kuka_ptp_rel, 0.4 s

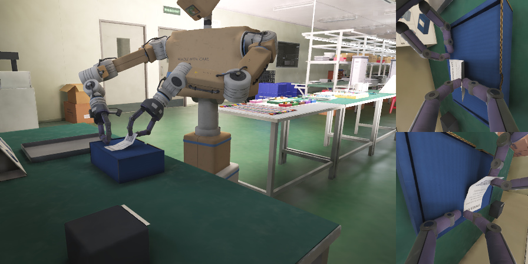R joints 65 33 -74 76 -46 1 51, 524 -110 899, 31 64 -70, 20 68 71, 3, tips 0 -10 146, 0 10 146. L joints 59 5 -72 91 -56 -65 113, 478 -29 922, 65 -27 -71, -65 27 -71, 0, tips 0 7 144, 0 -5 145. Torso joints 532. Base. Camera 1169 697 1159, -82 -53 -23, -55 84 1

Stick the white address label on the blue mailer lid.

R: GRIP(14.2)
L: PTP_REL {A1 1.09, A2 -1.17, A3 1.86, A4 -2.16, A5 -1.46, A6 0.94, A7 -0.52}
